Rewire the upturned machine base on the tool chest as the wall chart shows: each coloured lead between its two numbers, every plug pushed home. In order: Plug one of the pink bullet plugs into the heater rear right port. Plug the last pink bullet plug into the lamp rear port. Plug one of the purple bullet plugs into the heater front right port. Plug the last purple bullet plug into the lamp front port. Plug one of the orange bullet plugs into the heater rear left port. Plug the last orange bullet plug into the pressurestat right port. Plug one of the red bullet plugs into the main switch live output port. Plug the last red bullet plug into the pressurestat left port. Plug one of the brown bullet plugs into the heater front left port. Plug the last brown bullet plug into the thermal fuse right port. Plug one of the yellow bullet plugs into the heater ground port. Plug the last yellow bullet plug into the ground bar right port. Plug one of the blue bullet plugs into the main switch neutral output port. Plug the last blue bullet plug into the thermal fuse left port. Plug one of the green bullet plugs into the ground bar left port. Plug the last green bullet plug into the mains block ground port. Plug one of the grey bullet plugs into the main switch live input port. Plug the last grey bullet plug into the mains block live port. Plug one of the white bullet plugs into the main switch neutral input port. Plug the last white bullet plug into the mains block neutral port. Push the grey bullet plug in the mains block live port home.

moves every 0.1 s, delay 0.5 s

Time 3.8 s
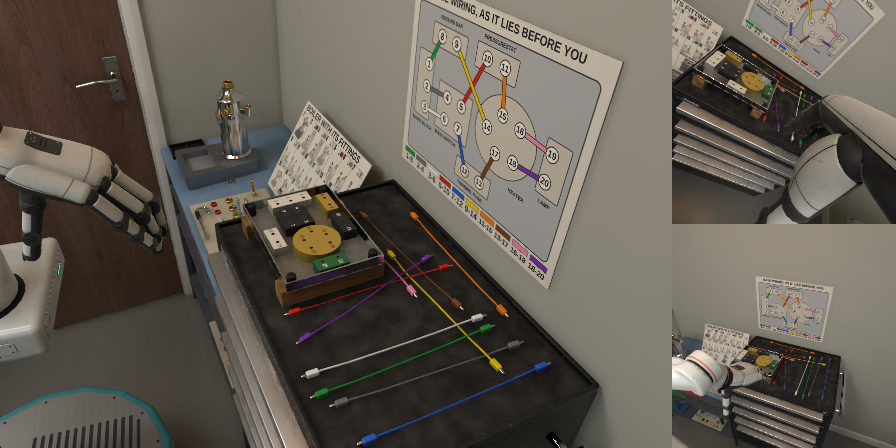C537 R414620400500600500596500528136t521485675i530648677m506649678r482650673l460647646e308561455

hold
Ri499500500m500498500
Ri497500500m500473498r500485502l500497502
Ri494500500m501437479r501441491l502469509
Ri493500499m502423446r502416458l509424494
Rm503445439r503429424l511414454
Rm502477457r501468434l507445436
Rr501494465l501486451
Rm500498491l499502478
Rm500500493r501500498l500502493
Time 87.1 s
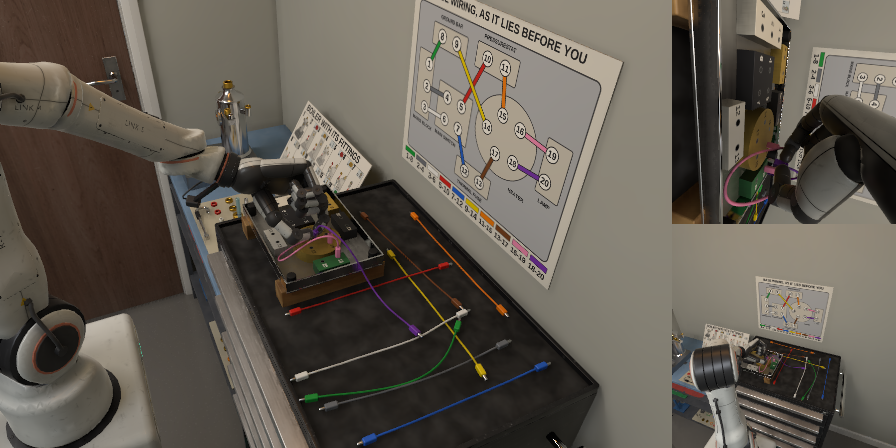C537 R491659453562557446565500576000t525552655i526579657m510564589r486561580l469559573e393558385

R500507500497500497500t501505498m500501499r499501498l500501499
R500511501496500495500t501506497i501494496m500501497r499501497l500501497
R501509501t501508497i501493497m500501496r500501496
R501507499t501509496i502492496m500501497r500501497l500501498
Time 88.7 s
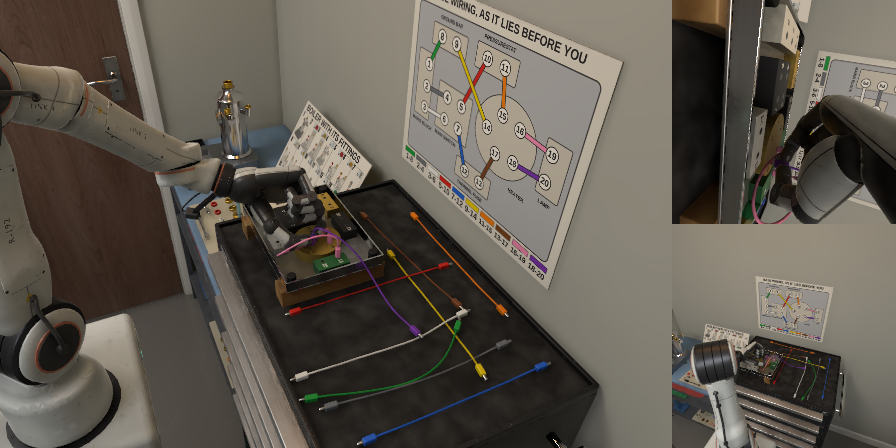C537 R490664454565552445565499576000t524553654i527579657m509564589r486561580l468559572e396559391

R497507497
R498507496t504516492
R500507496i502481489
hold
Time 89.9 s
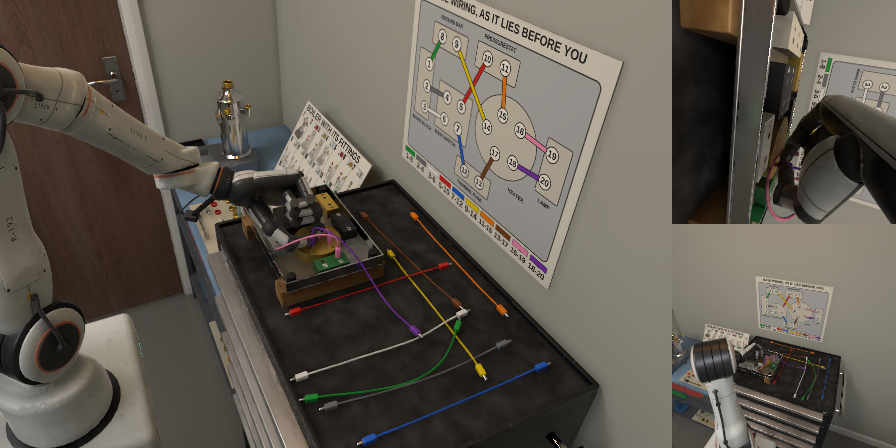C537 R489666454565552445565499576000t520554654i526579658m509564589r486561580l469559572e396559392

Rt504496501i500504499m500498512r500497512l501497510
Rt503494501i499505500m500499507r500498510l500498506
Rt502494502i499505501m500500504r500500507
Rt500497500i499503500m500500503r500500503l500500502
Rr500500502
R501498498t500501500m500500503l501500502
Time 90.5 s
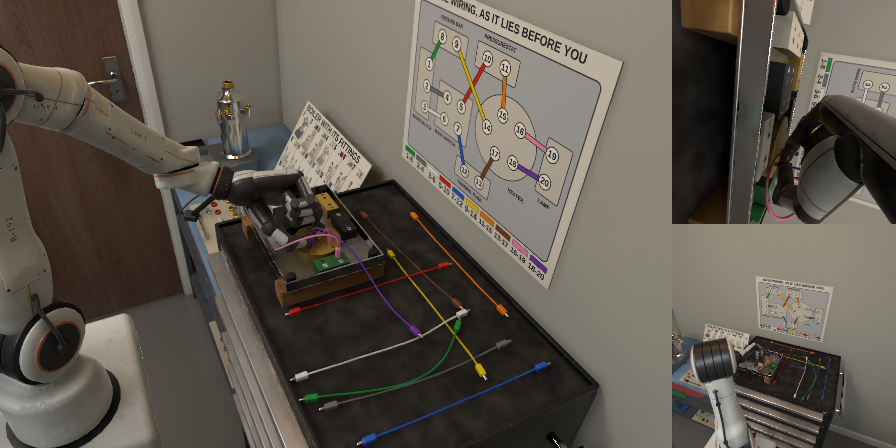C537 R489665454565552445565499576000t521554654i526580657m509563592r486559582l469558574e396559392

R505491496m500500503l501500502
R508484493
R506487494m499501502l500500502
Ri500500501
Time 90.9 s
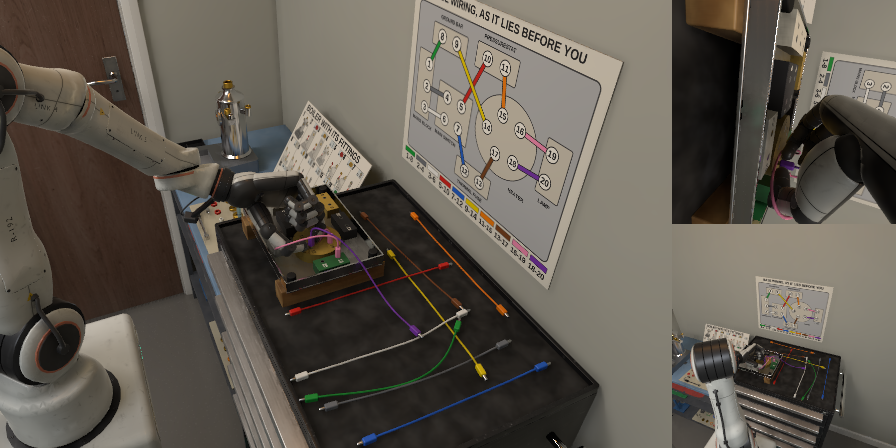C537 R489666454565552444565500576003t525548655i525585657m509561600r486557592l469556581e396559392

Ri500500501
Rt500502500i500498501
Rt499505500i500495500
Ri500495500
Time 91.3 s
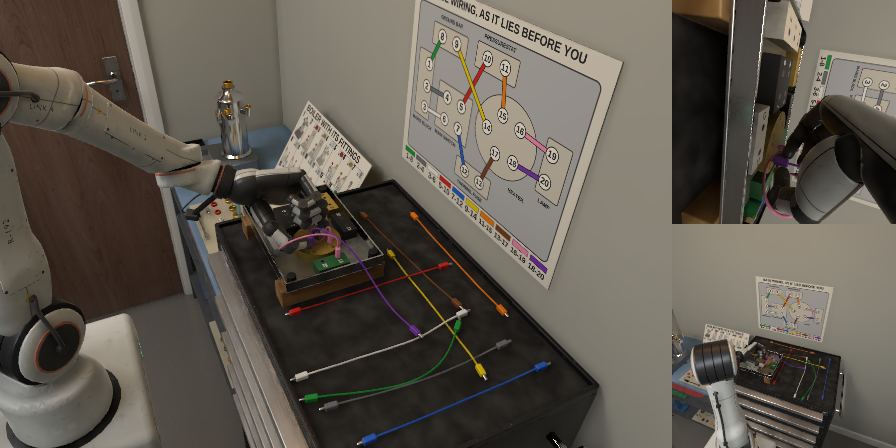C537 R491663452565552444565500576003t525549655i525585656m509561604r486557594l470556584e395559389

Rt500504500i501495500
Rt500503500i500499500
Rt501502498i501496498l501500499
Rt502510494i502489494m500500497r500500496l501500497
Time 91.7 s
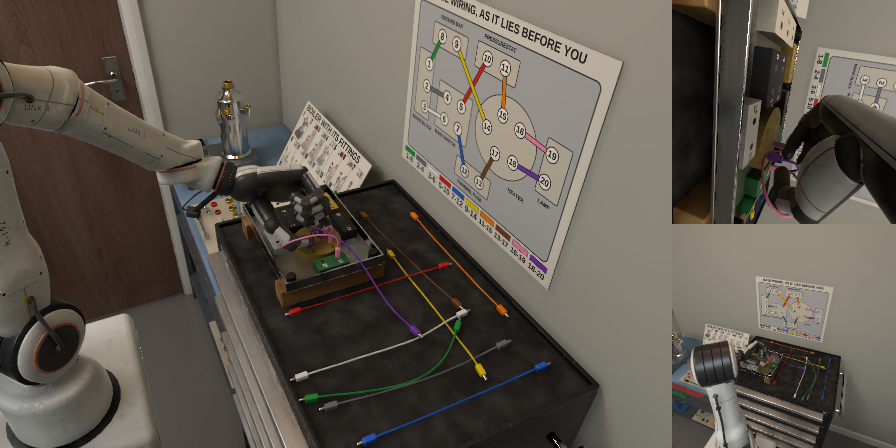C537 R491662452565552444565500576001t525550655i526584657m508562605r486557594l469556585e395558388

Rt502516491i503483491m500500495l501500496
R500500499t502518491i503482490r500500496
R500503499t503517491i503483490m500500495r500500496l501501496
R500505499t505515492i503484490m501500496r500500496
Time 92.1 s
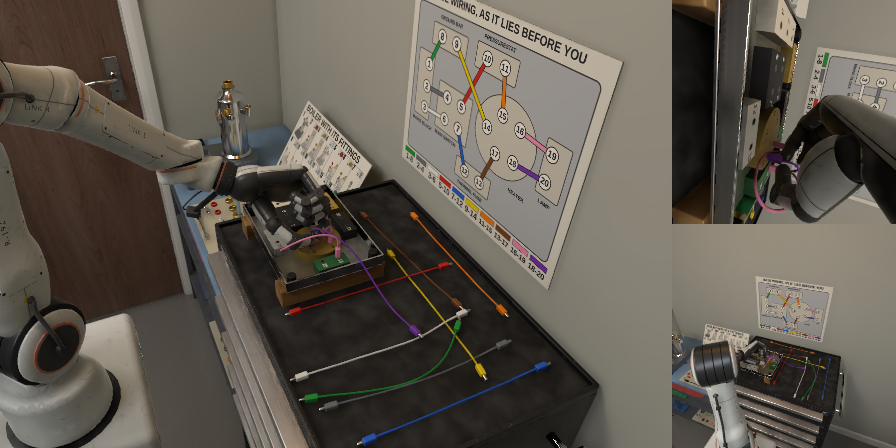C537 R491662452565552444565500576000t524554655i526581657m508562605r486557594l469556585e395558388

R500507499t505515493m501500496r500501496l501501497
R500509498m500500496r500501496l500501497
R499510499m500500496r499501496l500501497
R498510499m500500496r499501496l500501497
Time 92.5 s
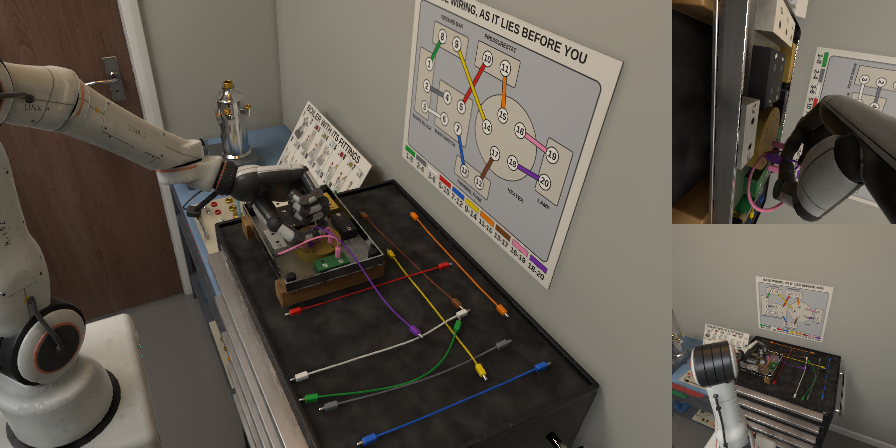C537 R491661452565552444565500576000t523560651i527575655m509562600r486557589l470556581e395558388

R497510497m500501496r499501497l500501497
R498510495
R499510496m500502498r500502498l500501498
R500509497
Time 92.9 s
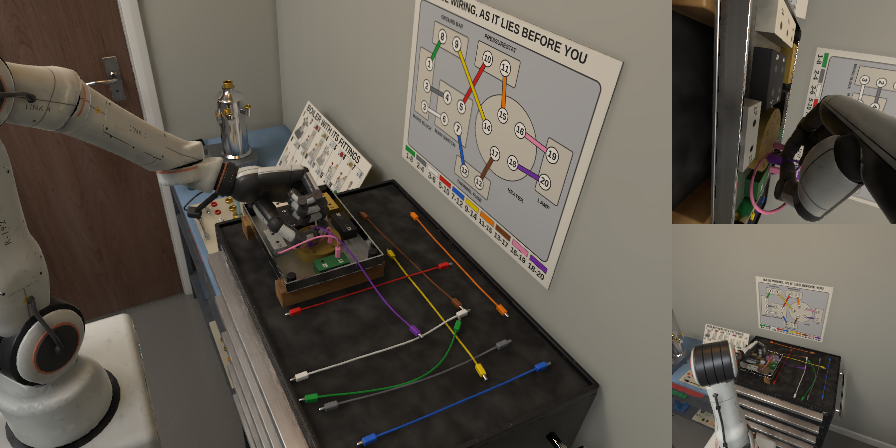C537 R492662452565552445565499576000t521561651i527575655m509562595r486558584l470558576e395558389

R499507498
R498505498t507514493i503484492r499502499
hold
R498505498
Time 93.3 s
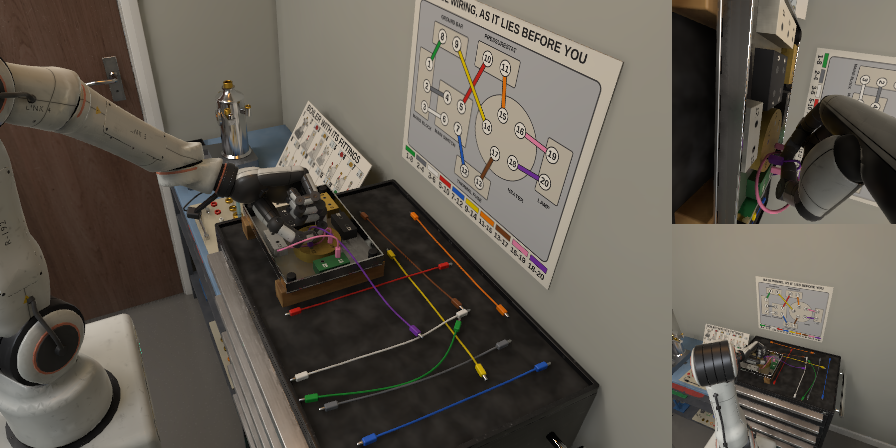C537 R491663452565553445565499576000t520561651i527574654m509563590r486558581l469559573e395558389

Rt507516492i503484491
hold
hold
Rt506509495i502490494m500500503r500499502l501499502
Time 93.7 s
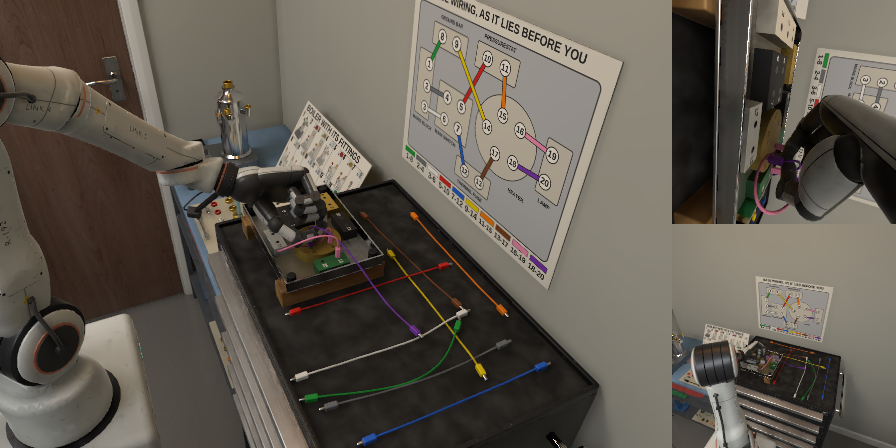C537 R491662452565553445565499576000t520561651i527574654m510564589r486560580l469560572e395559389

Rt505497500i500501499m500499505r500498506l502497507
Rt504489502i499510501m499498513r501495510l501497510
Rt504487503i498511502m499499508r500497511l501498509
Rt505487503i498511502r500499507l500499505
Rt507491502i498507502m500500503r500500503l500500502
Rt504497500i499505501m500500503r500500502l500499502
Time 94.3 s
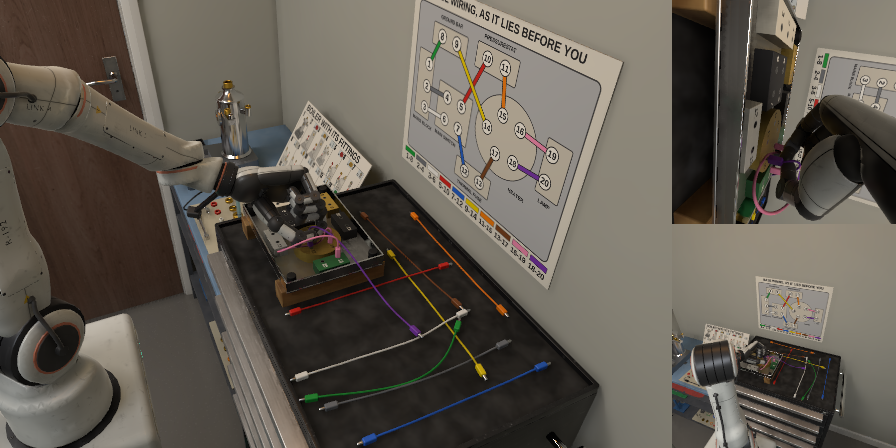C537 R491662453565552445565499576000t520561652i527574655m510564591r485560581l469559573e395559389

Rt500502500m500500503
R500497498m500500503
R499494498t499506499i501497499m500500502r500501500l501500499
R499495498t501511495i502489495m500500497r500501497l501501497
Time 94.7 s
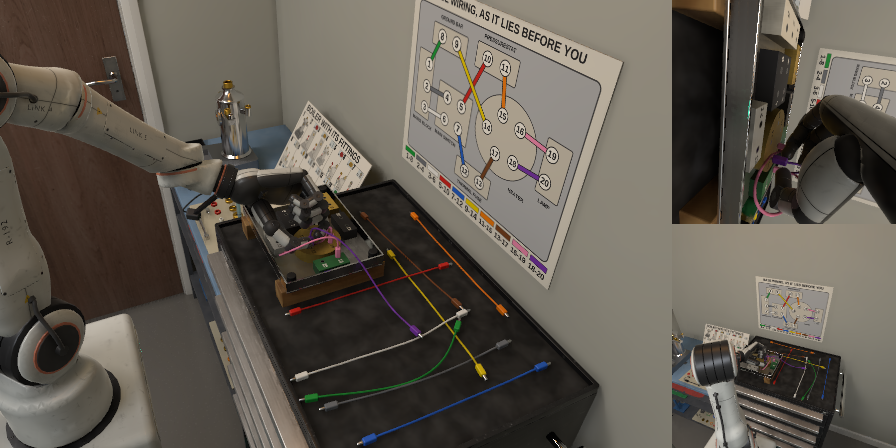C537 R491664452565552445565500576005t524548655i525585656m509562600r486557592l470556583e395559389

Rt502517492i503483492m500500495r500500496l501501496
Rt502517491i503483491r500500496l501501496
Rt501512495i502488495m500500496r500500496l501501496
R500502499t501513495i502488495m500500496r500500496l501501496
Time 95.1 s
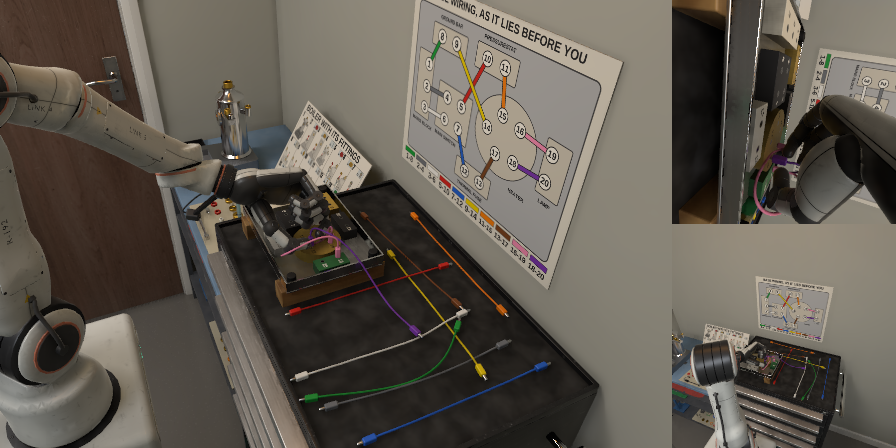C537 R491663452565552444565500576006t525548655i525588657m509562604r486557594l470555585e395559389

R500504498t502514494i503487494m500500496r500501496
R501506499t503516492i503484492m500500496r500501496l500500497
R501507499t503517492m500500496r500501496l500500497
R498508498i503483492m500500496r500501496l500501497
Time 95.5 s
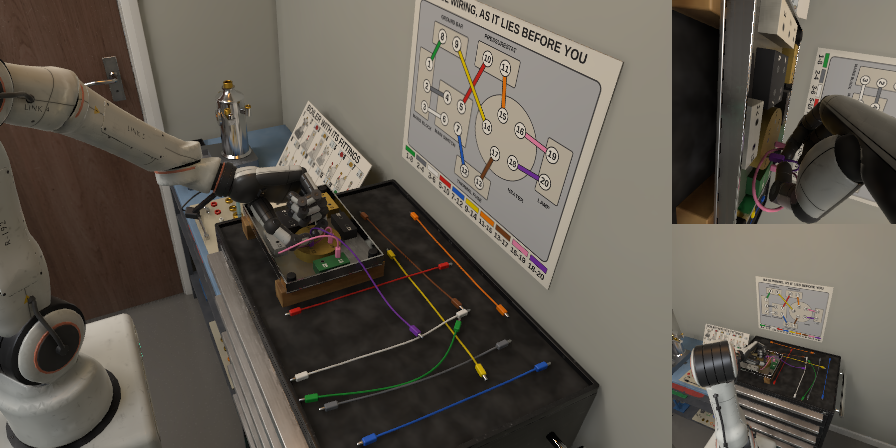C537 R491662452565552444565500576000t525556652i526580654m509562600r486557589l470556581e395558388

R496508497m500501496r499501497l500501497
R498508496
R497509495t505516492m500502498r499502498l500501498
R495509496
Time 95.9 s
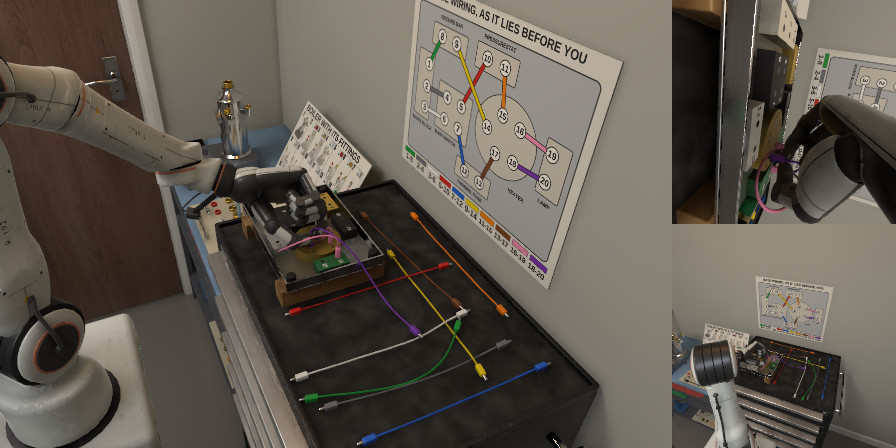C537 R491663452565552445565499576000t523556652i526580654m509562595r486558584l470557576e395558389

R496508498
R495506498
R494504498
hold
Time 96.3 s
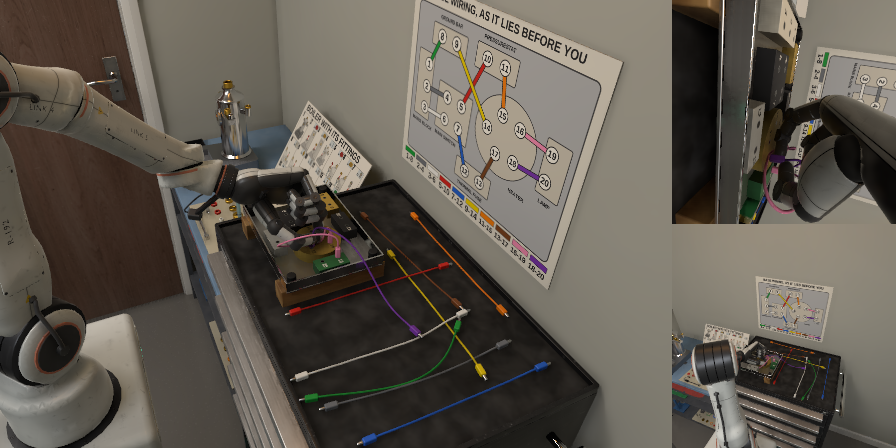C537 R492663452565552445565498576000t522558652i538579656m509563590r486558581l469558573e396559390

hold
Rt505517491r500501499
hold
hold
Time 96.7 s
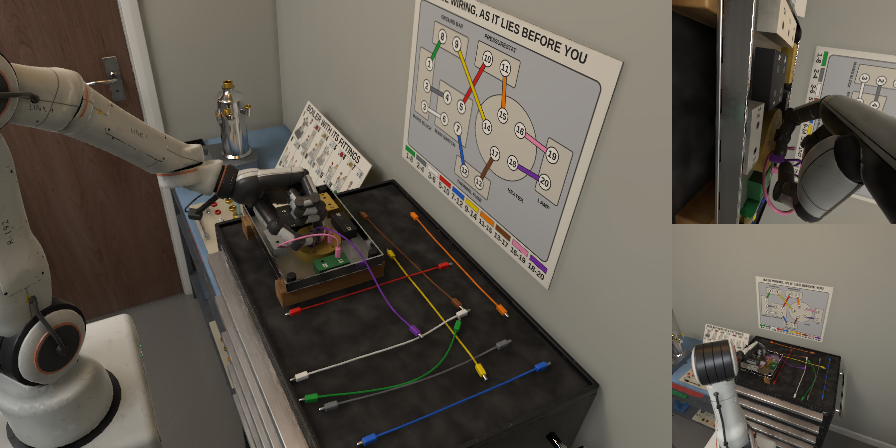C537 R492663452565552445565498576000t522558653i538579656m509564589r486560580l469559572e396559390

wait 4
Rt504512494i490488493m500499503r500499502l501499502
Rt503501498i489496497m500499508r500499505l501498508
R496503498t503492501i491503500m500496512r500497512l501498507
Rt504492502i497504501m500498511l501498509
R500501499t504493502i498504501m500500508r500500505
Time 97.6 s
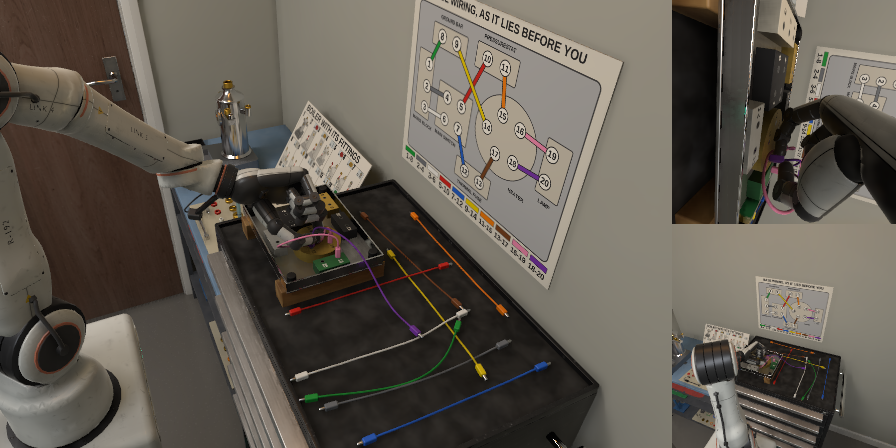C537 R491663452565552445565498576000t522558653i538579656m509564589r486561579l469559572e395559390

Ri498503500m500500503r500500503l501498504
Rt500499500m500501502r500500503l500500502
Ri499502500
R500497498i499502501
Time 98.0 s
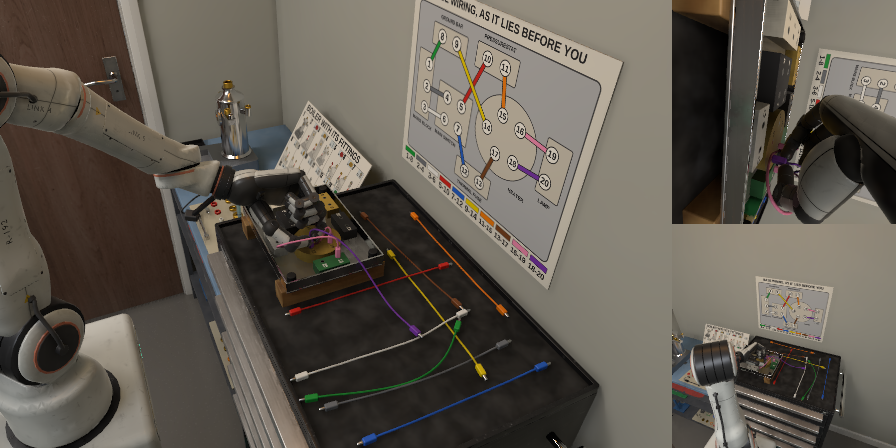C537 R490664452565552445565499576000t523553653i526582656m509561599r486558588l470557579e395559390

R499494498t500503500i500500501
R499494498t500505500i500496501
Ri501495500
Rt500504500i501494500
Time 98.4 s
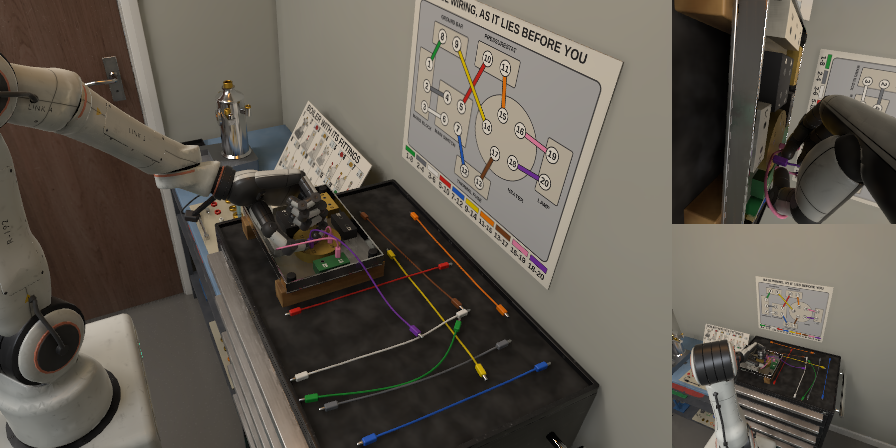C537 R490664452565552444565500576003t525548655i525584656m509561605r486557593l470555584e395559390

Rt500503500i500499499
Rt500503500
Rt500501499i500496498
Rt501508495i502488494m500500497r500500497l500500497
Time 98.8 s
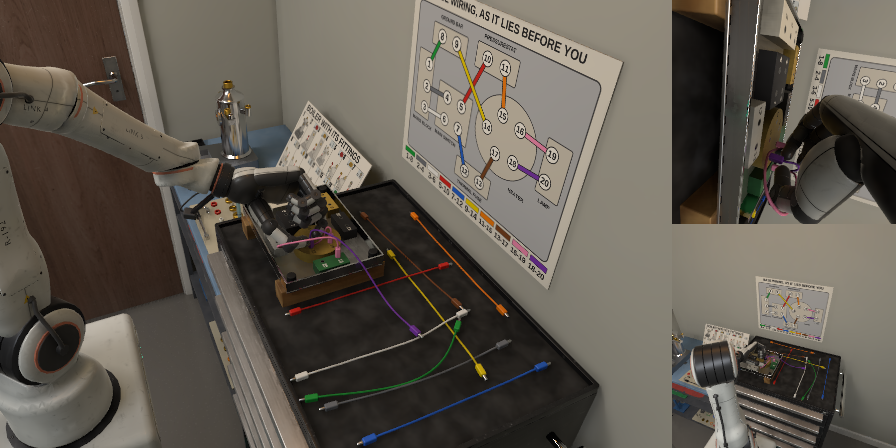C537 R490662452565552444565500576000t525552655i525583657m509562605r486557594l470556585e395558388

Rt502515491i504481490m500499495r500500496l501500496
Rt502518490i504479488r500500496l501501496
R499501498m500500495r500500496l501501496
R499504498t503516491m500500495r500500496
R499506498i502481489r500501496l501501497
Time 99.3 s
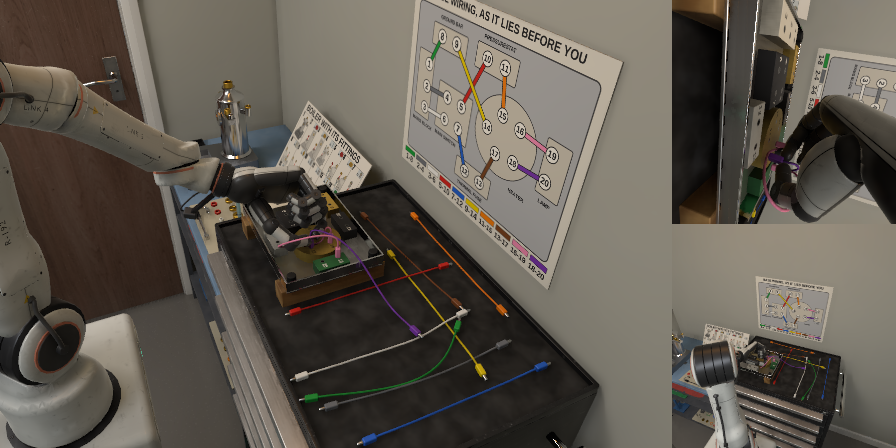C537 R490662452565552444565500576000t525555655i525582657m509562605r486557594l470556585e395558388

R500507497t504516492m500500496r500501496l500501497
R501509495m500500496r500501496l500501497
R501510497
R501510499m500501496r499501496l500501497
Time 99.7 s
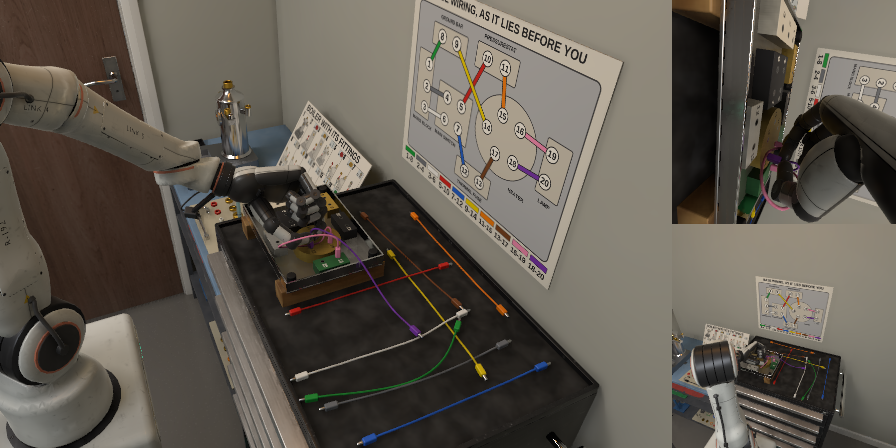C537 R490662452565552444565500576000t524558652i528578656m509561600r486557589l470557580e395558388

R499510498
R497510497
R498510496m500502498r500502498l500501499
R500509495
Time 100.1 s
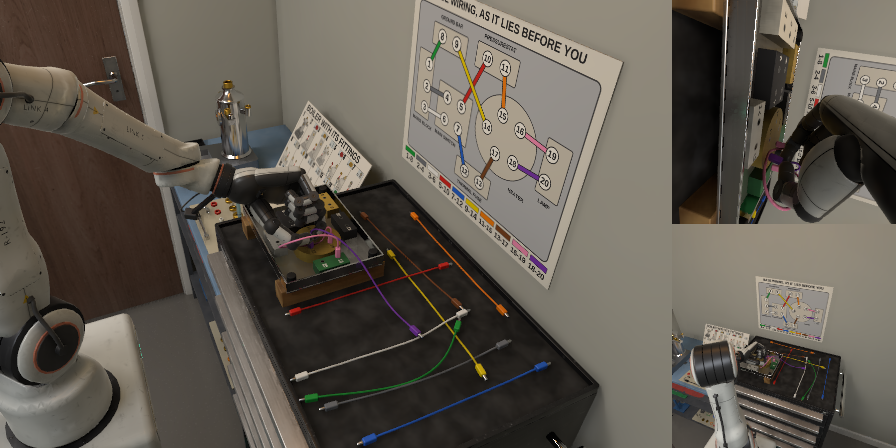C537 R490663452565552445565499576000t522558652i526578656m509562594r486558584l470558576e395558388

R500507496
R499505496
hold
R499505497
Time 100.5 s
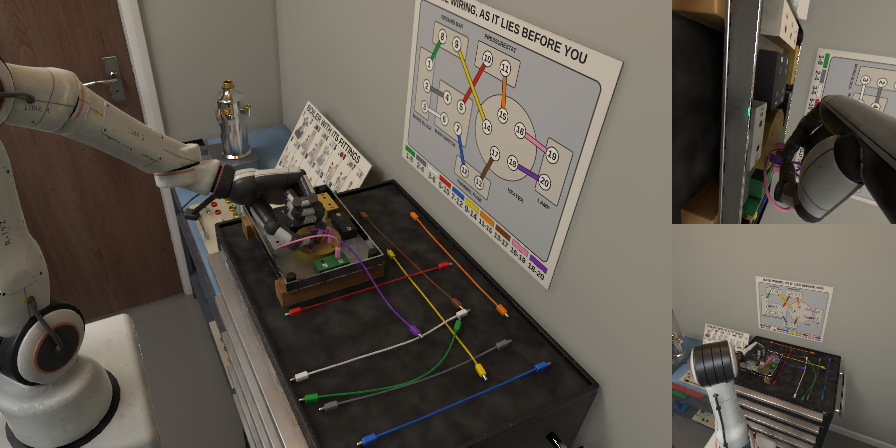C537 R490663452565552445565499576000t520559652i526578656m509563590r486559580l469559573e395558389

hold
hold
Rt506514493i504483490m500499501r500500501l501499501
Rt505505497i502491495m500501504r500498503l501499502
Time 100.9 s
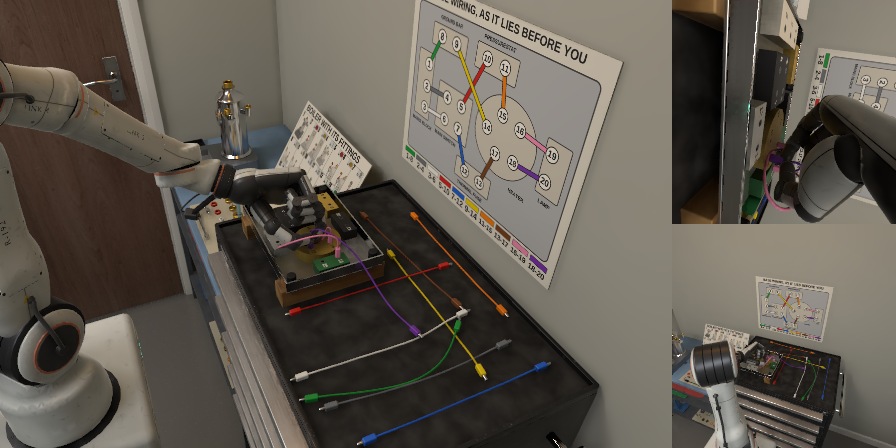C537 R490663452565552445565499576000t521559652i526578656m509564589r486561579l469560572e395558389

Rt504495501i500502499m500496510r500497509l501498506
Rt503490503i499507501m499498514r500498507l501498507
Rt503490503i499507501r500499505
Rt502492502i499505501m499501506r500500503l500499502
Rt501497501m500501503r500500503l500500502
Ri500502500r500500503l500500502
R500497499t500497500i500504500r500500503l500500502
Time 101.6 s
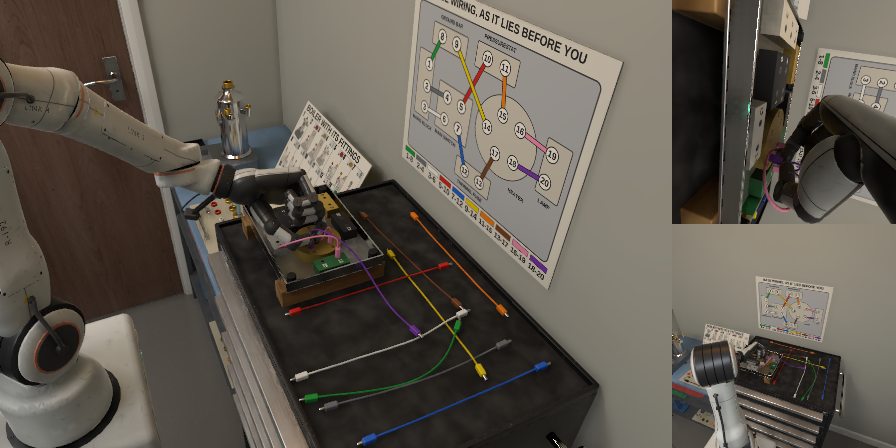C537 R490663452565552445565499576000t522557652i526579656m509563593r486558583l469558575e395558389

R499493499i499504500m500500501r500500503l500500502
R498487500502500502500t499496500
R497481502505500506500l501499502
R497482502506500507500i500499500
